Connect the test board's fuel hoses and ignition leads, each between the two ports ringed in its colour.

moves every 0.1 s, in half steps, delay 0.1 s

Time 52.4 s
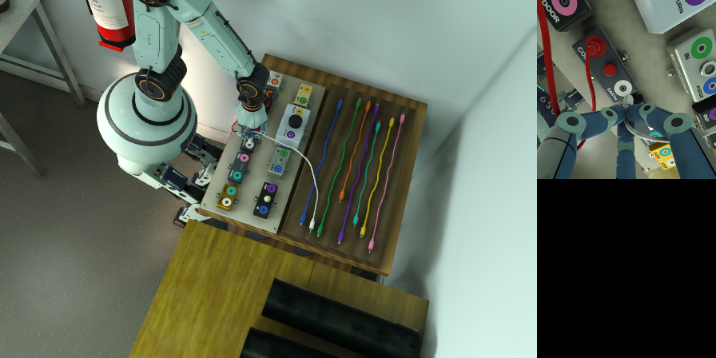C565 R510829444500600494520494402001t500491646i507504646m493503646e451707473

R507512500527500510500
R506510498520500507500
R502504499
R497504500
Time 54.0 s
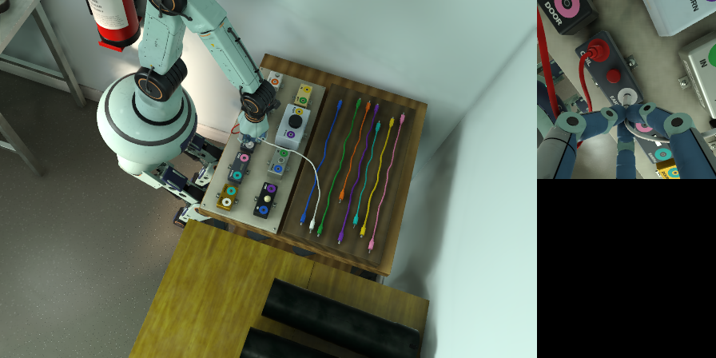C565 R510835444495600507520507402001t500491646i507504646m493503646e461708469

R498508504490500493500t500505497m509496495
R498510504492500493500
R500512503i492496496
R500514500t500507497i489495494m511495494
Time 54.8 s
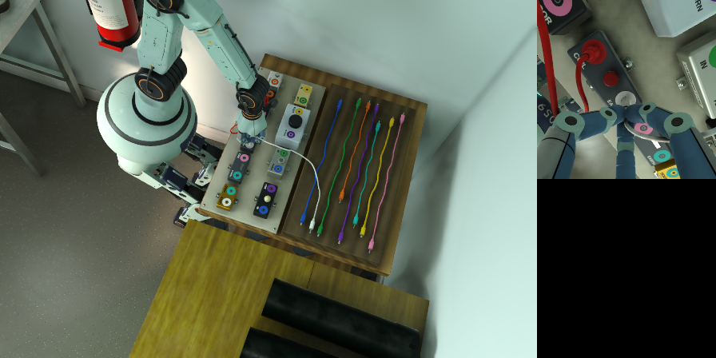C565 R510837445500600500520500402001t500491645i507503645m493503645e459708470

R496524501
R496526501m506498498
R497530502
R497532502
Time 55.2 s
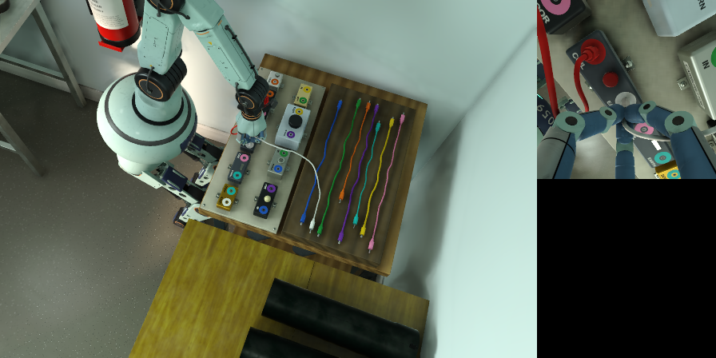C565 R510838445501600499520499402001t500490646i508501643m493501643e460708470

hold
R497524502i492498498m507498498
R498512501t500506497i491498498m508497498
R500500500t500507496i490497497m509497497
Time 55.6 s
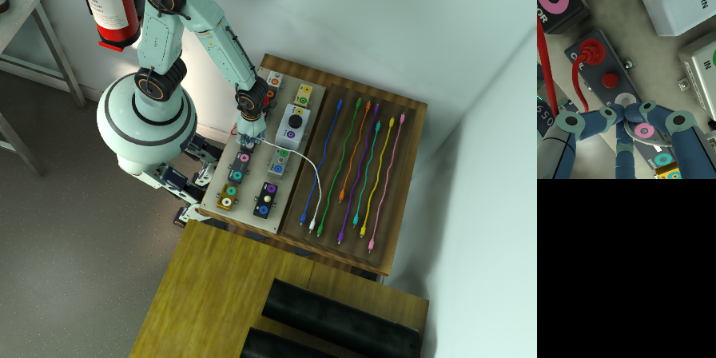C565 R509838445501600499520499402002t500490646i509502644m493502644e460708469

R500498500t500508496i488496495m511496496
Rt500509496i487495494m512495494
Rt500510495i486495493m513495493
Ri485494492m514494492
Rt500510494
Rt500506496i490497494m509497495
Rt500498499i500503499m499502499
Rt500493501i506506501m493506501
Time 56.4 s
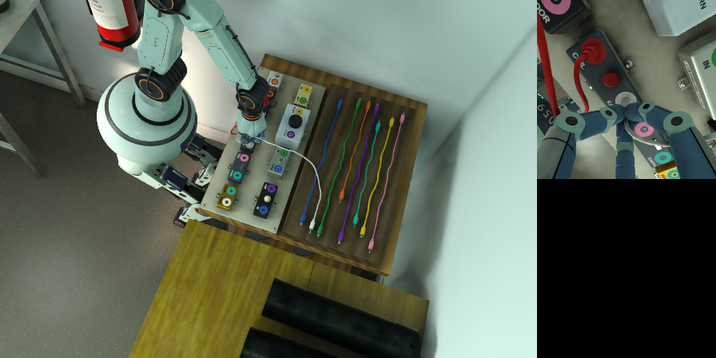C565 R510838445500600500520500402002t500490646i509502645m493502645e460708470

Rt500492501i507507501m492507502
Ri507506501m492506502
Ri503503501m496502501
Ri501501500m499500500
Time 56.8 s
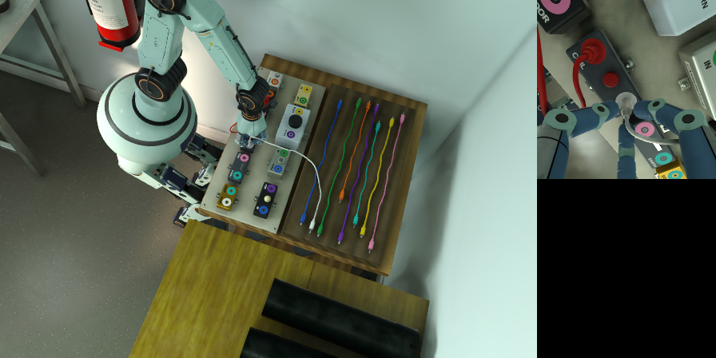C565 R509838445500600500520500402020t500482647i516509646m484509647e460708469

hold
R503504500
R506508498
R515508494
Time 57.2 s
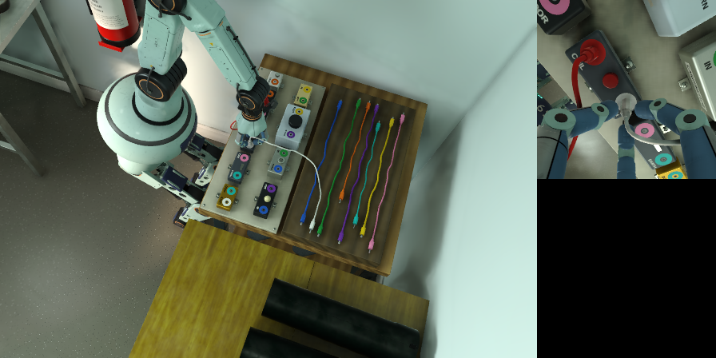C565 R510839445500600500520500402021t500482647i516509646m484509647e460708469

R524506492
R524502492
R520500493
R512500496
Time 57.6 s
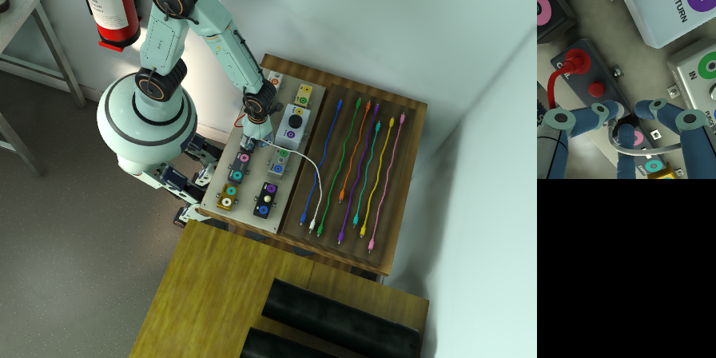C565 R514840443500600500520500402021t500482647i516509646m484509647e464709467

hold
hold
hold
Rt500503500i504502500m503499500
Rt500507500m508496497
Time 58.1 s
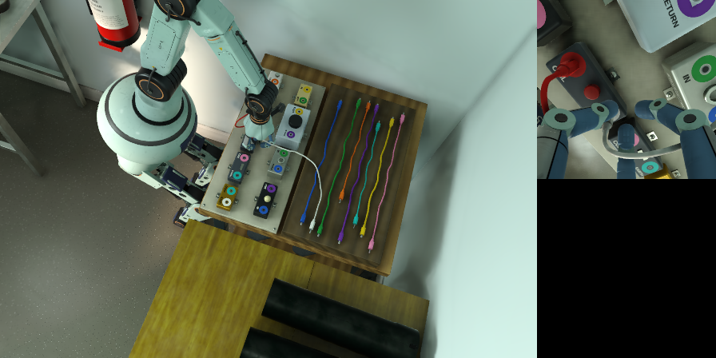C565 R515840443500600500520500402021t500482647i516509646m484509647e466710467

Rt500507500i505502500m508496497
Rt500509498i505503500m508495496
Rt500510497i506503500m507496497
Ri506504500m506496497
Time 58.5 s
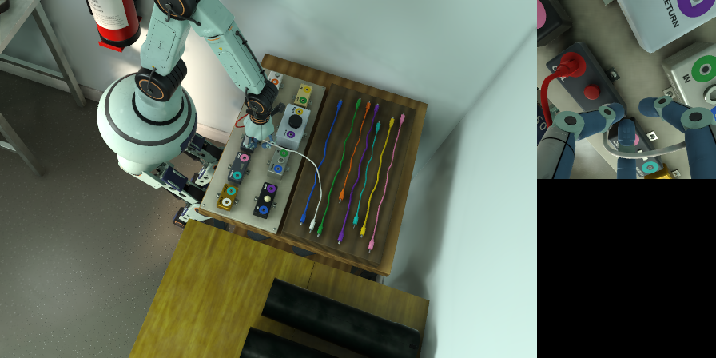C565 R515840443500600500520500402013t500490646i521512646m492505644e465710467

Ri506504500m506496497
Ri505503500m506495497
Rm506495497
hold
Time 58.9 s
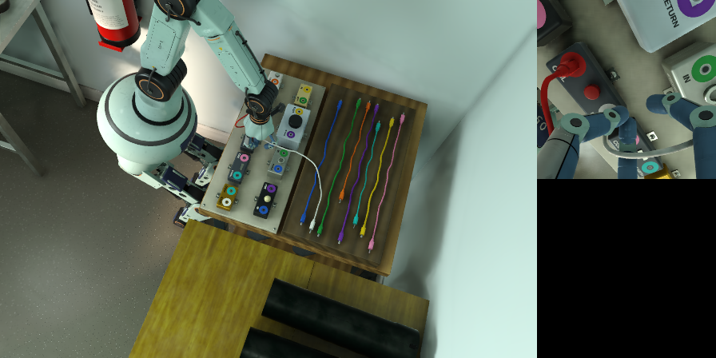C565 R515840443500600500520500402014t500494646i528516646m495504643e465710467

hold
R507478490499508498500
R517456475496518495500
R518448464491534492500
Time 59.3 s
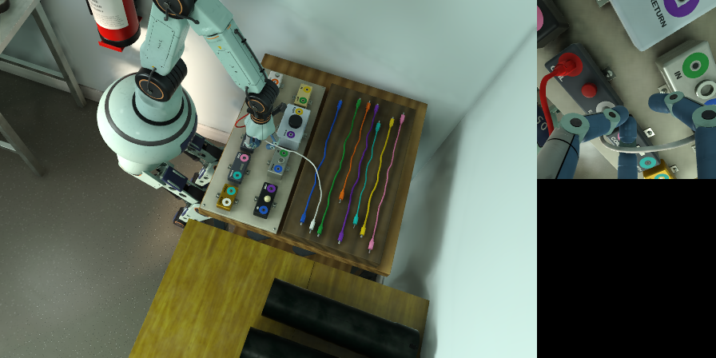C565 R517836441501600499516499401015t500494646i529517646m496504643e464709467

R521448455488548487500
R527450446485554483500
R529456439487552482500
R541462428488542484500
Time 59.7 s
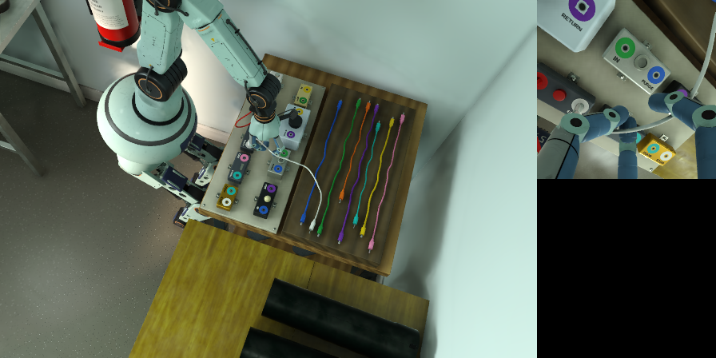C565 R522825430509599488481490402015t500494646i529517646m496504643e458708470

R552470415489532485500
R561482411492518489500
R564490408492508493500
R565494410494502495500
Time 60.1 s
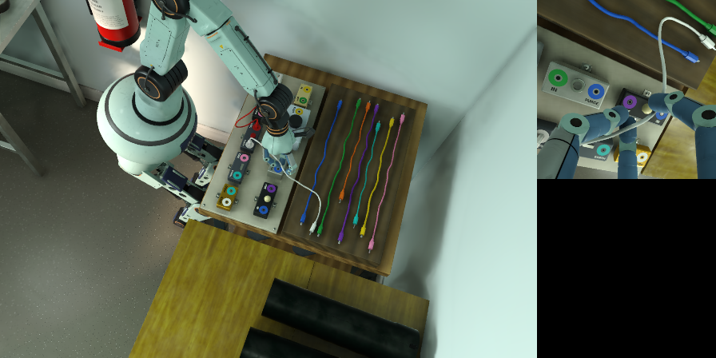C565 R534820412515597480460487409015t500494646i529517646m495504644e464709467

R565494410494500495500
R564494411492500496500
R564496411492500496500
R560496419494498495500
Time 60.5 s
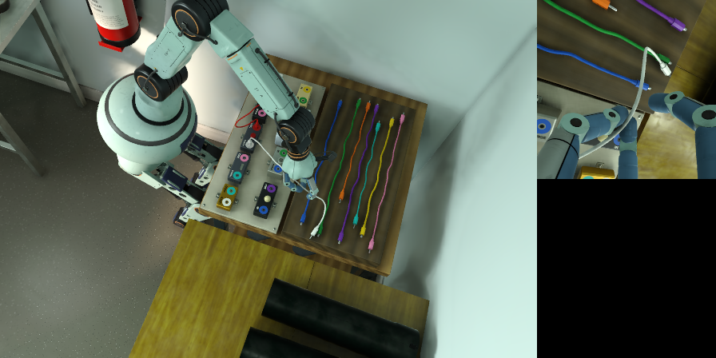C565 R549818392518595476459485410014t500494646i529517646m497504643e477715457

R554496428494500495500
R547498439494500495500
R539500449492500493500
R533500454491500494500
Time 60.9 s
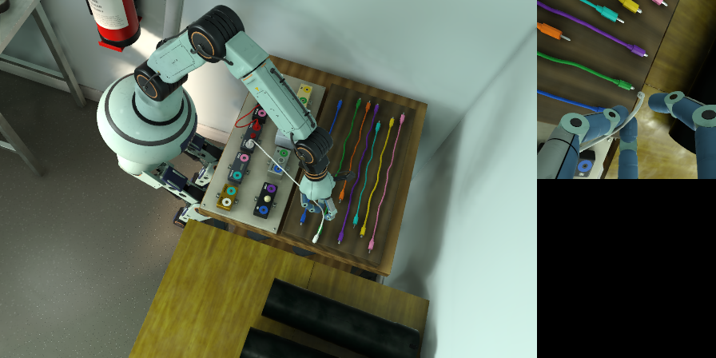C565 R560818377521594472458483411014t500493646i529517646m498504643e486722447

R531498455490500493500
R534502455487500489500
R534504455483500487500
R529504459479500485500
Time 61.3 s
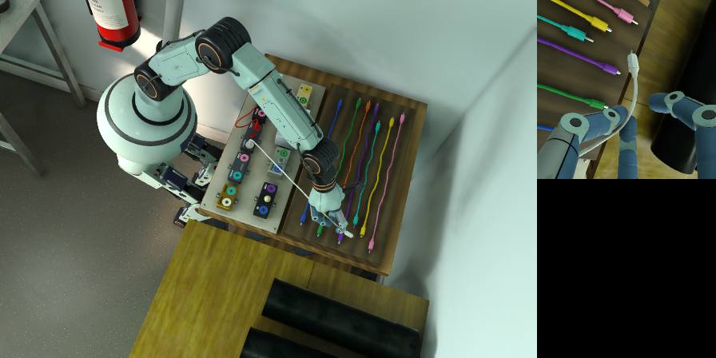C565 R567818367526590465457478412014t500493646i529517646m498504642e491726443

R521506467477500485500
R516506478479500485500
R511504487487500489500
R507502492494500495500
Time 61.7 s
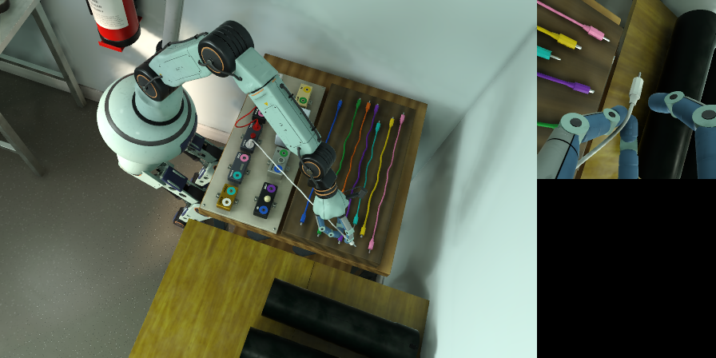C565 R572819361535580452454470416014t500493646i529517646m498504642e492728442

R502500496496500498500
R502500499
hold
hold
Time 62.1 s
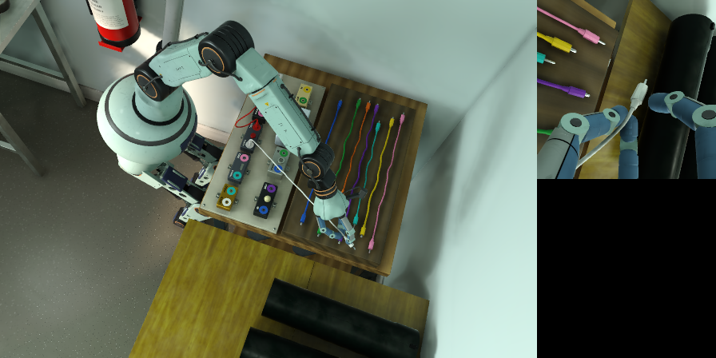C565 R573819360537579450454469417014t500493646i529517646m498504642e492728442

hold
R495500504t500497501i497498501m493501505
R492500509
R491500511i496498500
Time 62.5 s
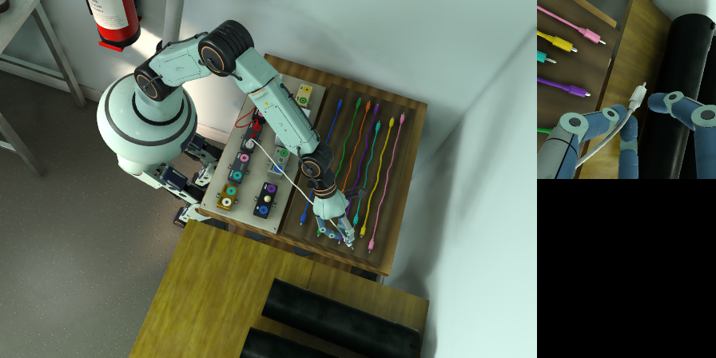C565 R572819361537579450454469417016t500491647i528516647m496504644e492728442

R493502510i495497500m497500501
R496500505i495497500
R498500504i495497500
Ri495497500
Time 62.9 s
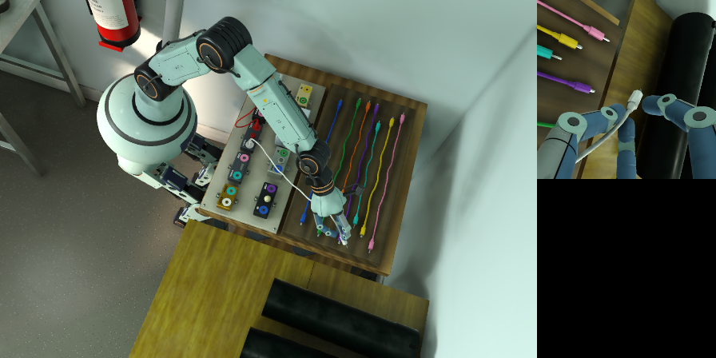C565 R571819362537579450454469417015t500490647i523513647m492505647e491726443

Ri495497500
Ri495497500
Ri495497500
Ri495497500
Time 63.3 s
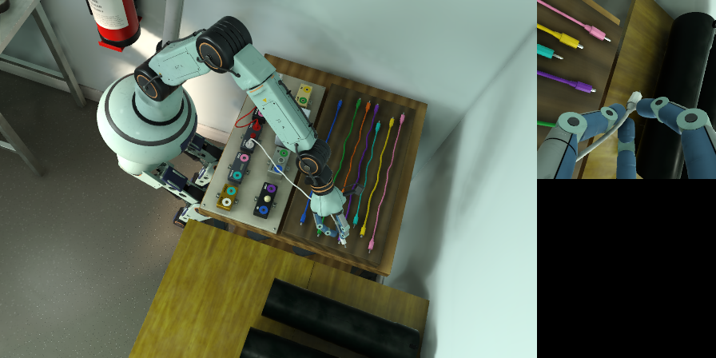C565 R571819363537579450454469417010t500490647i517510647m492505647e491726443

Ri495497500
Ri495497500
Rt500501500m501500500
Rt500505498i495497497m505497497
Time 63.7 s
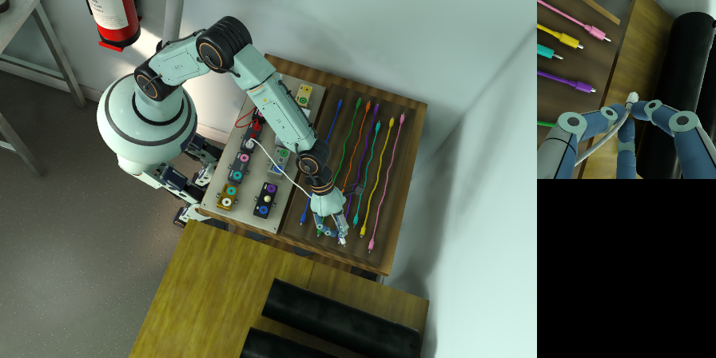C565 R571819363537579450454469417006t500490647i512507647m492505647e491726443

Rt500509496i491495494m510495495
Rt500510495i489494493m511494494
hold
Rt500507496i492494495m506496496
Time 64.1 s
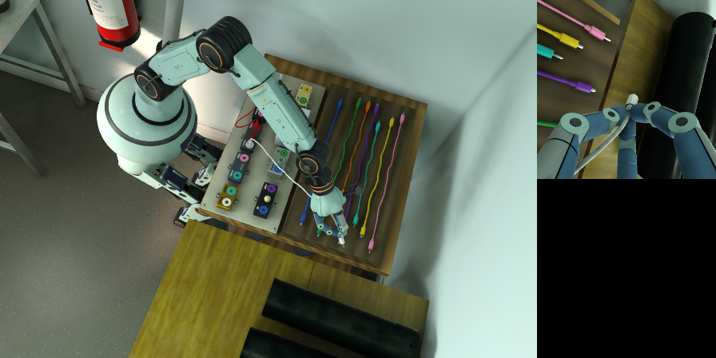C565 R571819363537579450454469417000t500493646i510507646m497503644e491726443

Rt500505498i495495497m503497498
hold
hold
R473490510512506499500t500506497i493495496m504497497
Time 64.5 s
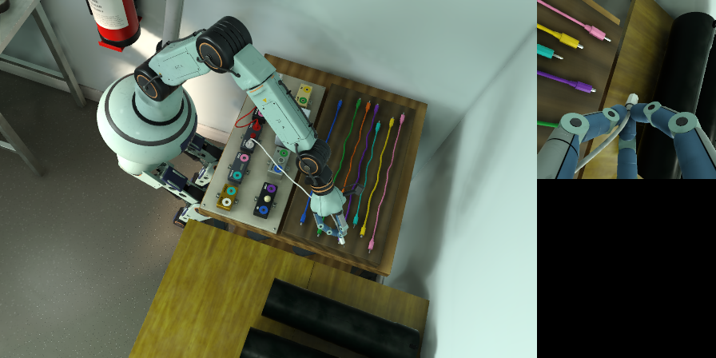C565 R571819363537579450454469417000t500492647i510507646m497503645e491726443

R439480522526514498500
R413472534536522498500
R398470543543526498500t500507496i492494495m505496496
R390474546546528501500t500505497i494495496m503497498
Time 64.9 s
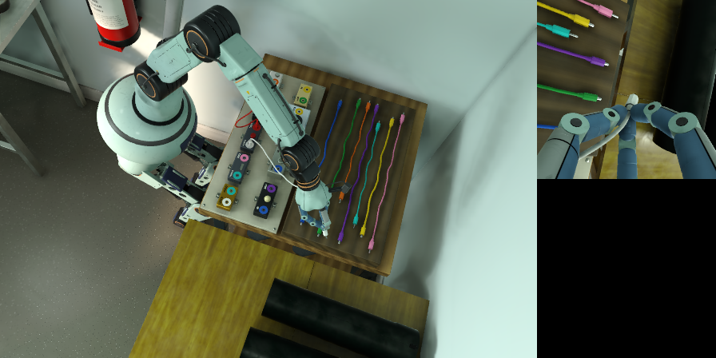C565 R557815368532587463444486419000t500493646i510507646m497503645e484721446

R385480547547530503500
R387490546546532506500
R386496544546532509500
R384502545543530511500
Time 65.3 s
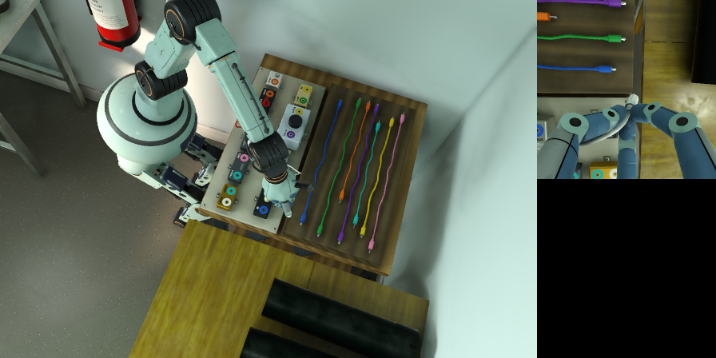C565 R532811379525596487426510433000t500492646i510507646m497503645e473715452

R384508545538528512500
R383518546532524514500
R389530544525518511500
R407542539515510507500
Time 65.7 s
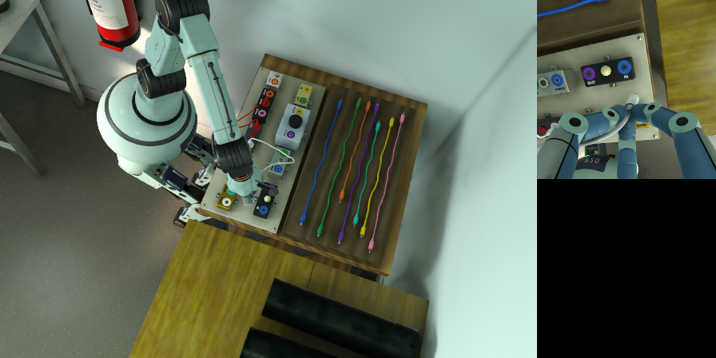C565 R507814389517598508414519452000t500492646i510507646m497503645e467712455

R425548530505504504500
R453550520
R475548511
R490540503i494495497
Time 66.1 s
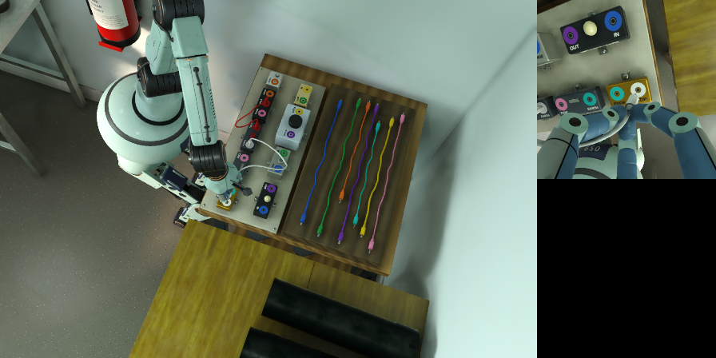C565 R493824395516598512412520456000t500492646i510507646m497503645e465711456

R497528500
R500516500
R500508500
R500502500
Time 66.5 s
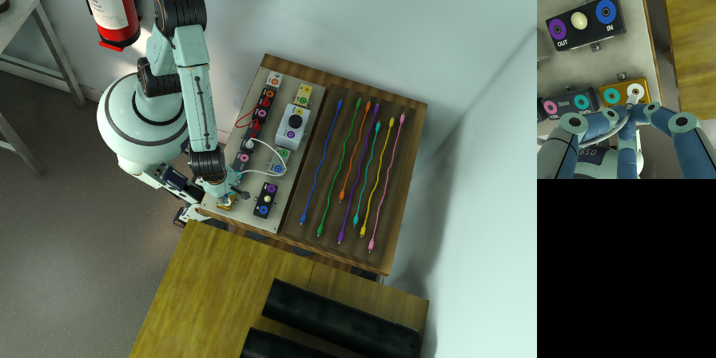C565 R492829395516598512412519456000t500492646i510507646m497503645e466712453

hold
hold
R500514503
R496528505
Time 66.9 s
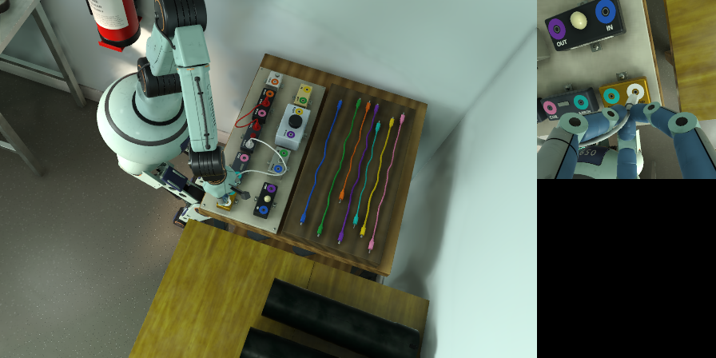C565 R492830395516598512412519456000t500492646i510507646m497503645e466712453

R496524505
R497514502
R497510502
R497510502
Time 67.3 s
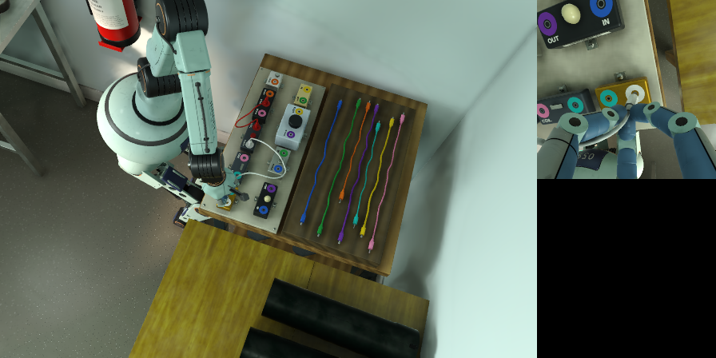C565 R492834396516598512412519456000t500492646i510507646m497502645e467713451

R498510501
R500510500
R500510500t500507497m504497497
R501510502i493494496m505497497
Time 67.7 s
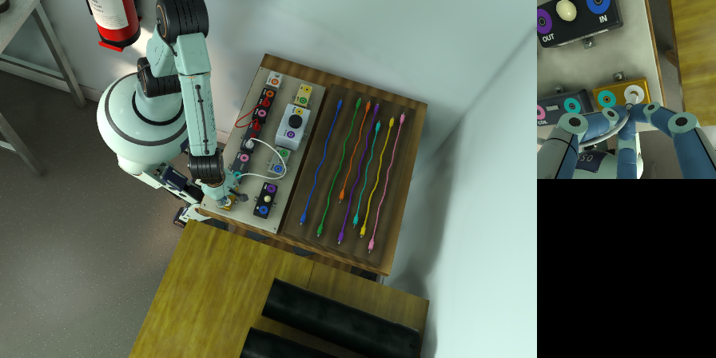C565 R491836396516598512412519456000t500492646i510507646m497502644e467713449

Rt500508496i492494495m506496496
Rt500509496i490493495m507495496
R500504500i490493494
hold
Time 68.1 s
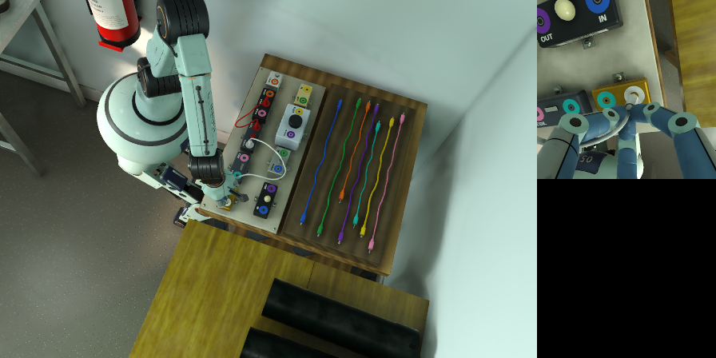C565 R491837397516598511412519456000t500492646i509507646m497502644e467714449

R502504499500500503500
R503504498498500507500t500506497i492494496m504497497
R503504498493500510500t500502498i496496498m499500500
R505502496489500513500t500498500i499498500m495502502
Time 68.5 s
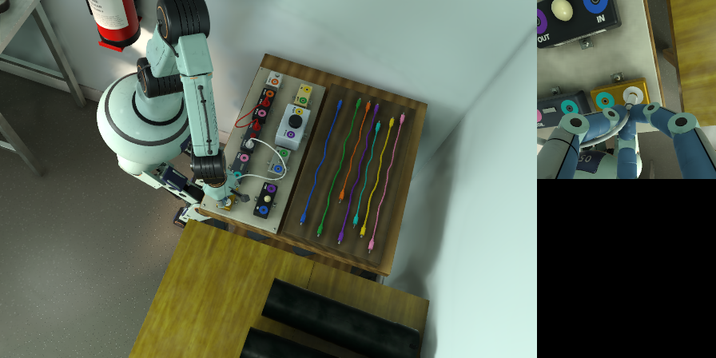C565 R492837396513599510412516456000t500492647i509507646m497502644e468714449

R508502497489502515500m494503502
R506502495491500514500i498497500m495503502
R505500496491500511500m498501501
R503500498493500508500i498497500
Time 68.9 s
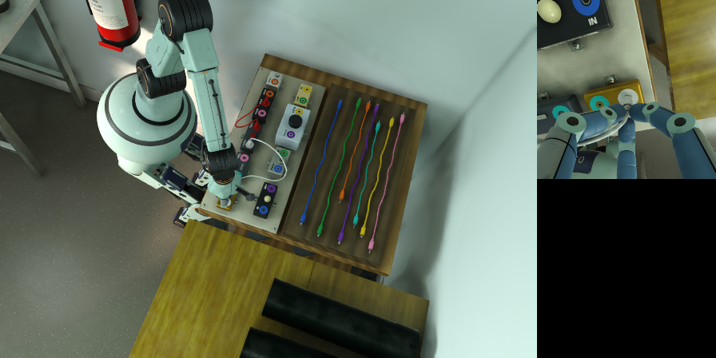C565 R492837395502600502411503455005t500490647i510507647m492505646e469713451

Ri498497499
R500504500i498496499
R500510500
R500512500i498496498
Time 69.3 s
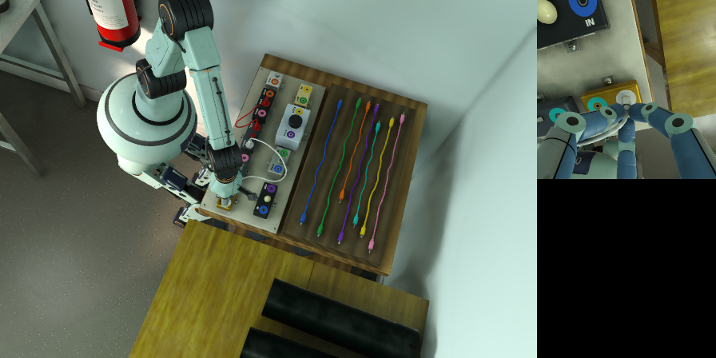C565 R493837395500600500411500455005t500489647i509506647m492505647e469713452

R500514500t500502499
R498514501i498496498
R498516501t500503499
R498520501i498495499
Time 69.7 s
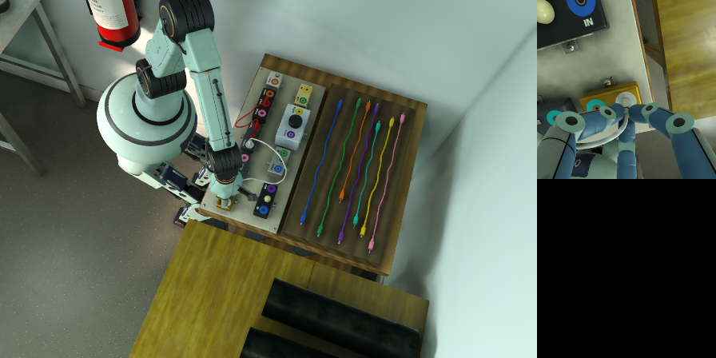C565 R493839395501600500411500455005t500489647i508506646m492505647e470714451

R498522504501500502500
R498526504
R498528504t500503500i499494500
Ri500493500
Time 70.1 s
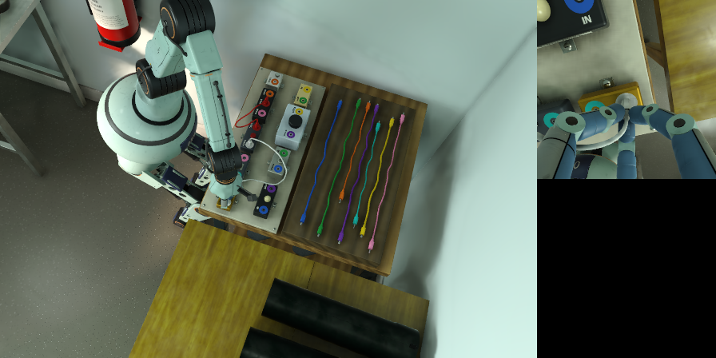C565 R493840395500600499411500455004t500490646i507507646m491505647e470714451

R498518501
R502508499t500503499i500492500
R502496496
R502494496i501491500
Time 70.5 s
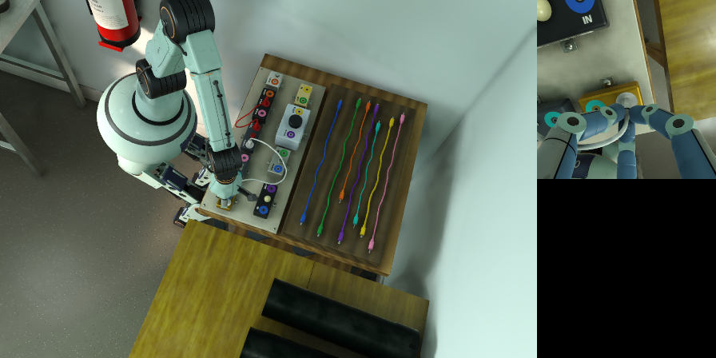C565 R493840395500600500411500455004t500490647i507507647m492505647e470714451

hold
Rt500504498
Rt500504498i498497498
Rt500491500i506504500m494503500
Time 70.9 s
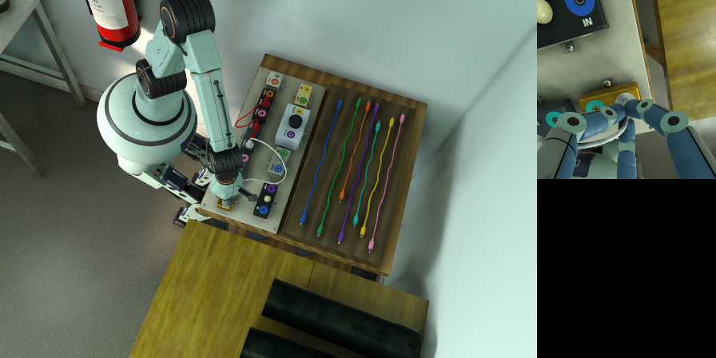C565 R493839395500600500411500455005t500490647i510500648m491505647e470714451

Rt500483500i510507501m490506500
Rt500482500i511508501
Rt500478500i503505500m497502500
Rt500475500i498502499m501499500
